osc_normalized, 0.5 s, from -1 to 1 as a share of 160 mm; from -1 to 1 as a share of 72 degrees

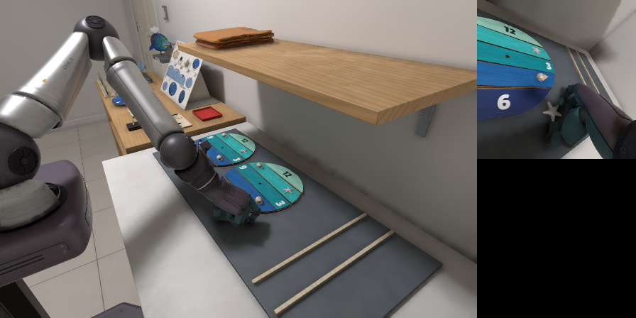R 451 -103 6, -1 0 -100, 77 -64 0, 23, tips 16 21 107, 17 72 108, 7 44 63, -10 41 57, -21 41 52. Base. Camera 224 -547 492, 41 75 -52, 86 -50 -4

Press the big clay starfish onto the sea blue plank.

[0.000, 0.000, 0.089, 0.000, 0.000, 0.000, 0.84, 0.000, 0.000, 0.000, 0.000, 0.000, 0.000, 0.000, 0.000, 0.000, 0.002, 0.011, -0.005, -0.003, 0.008, -0.008, 0.000, 0.000, 0.000]
